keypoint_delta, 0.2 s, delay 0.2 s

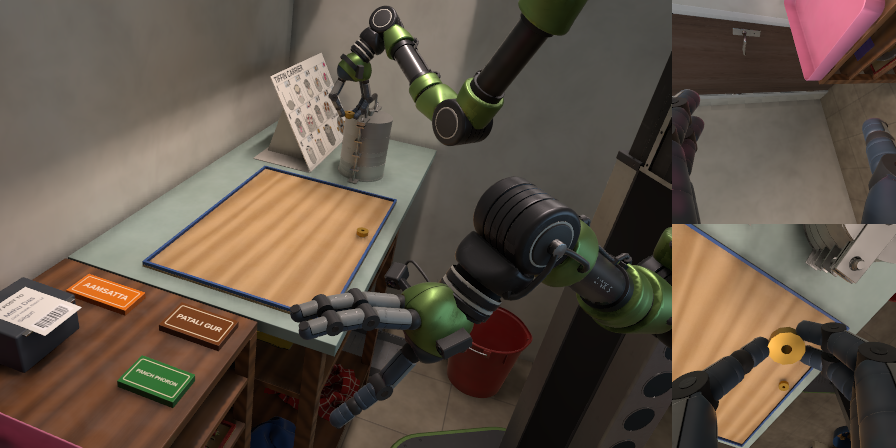R 86 430 1368, 0 100 0, 95 0 32, 20, tips 0 -19 144, 12 18 146, -12 19 146. L 37 370 368, -87 34 -36, 31 94 13, 126, tips 0 75 145, 12 -74 147, -12 -74 147. Base. Camera 663, 6 49 87, 99 -12 0

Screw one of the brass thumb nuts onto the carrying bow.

R523500527514500506486500496t500511496i500489496m500490497 L500500500 B500500500
